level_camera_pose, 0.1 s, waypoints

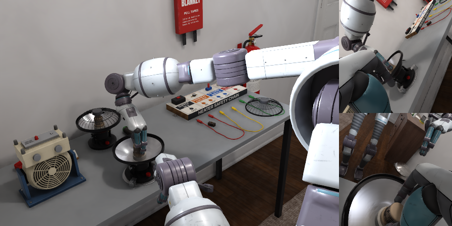R -162 737 1130, -2 100 -1, 43 -1 -90, 27, tips 21 25 153, 22 91 155, 8 54 93. L -70 704 848, -32 91 28, 4 30 -95, 46, tips 22 -12 153, 21 -103 155, 9 -54 93. Base. Camera 1632, -3 47 88, 100 6 0
R459684532498600499543499410027t500500500i500500500m500500500 L483676462468591528504530405046t500500500i500500500m500500500 B500500500

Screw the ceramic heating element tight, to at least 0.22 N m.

R459684533499600499542500409027i500499500 Lt500501500i499500500
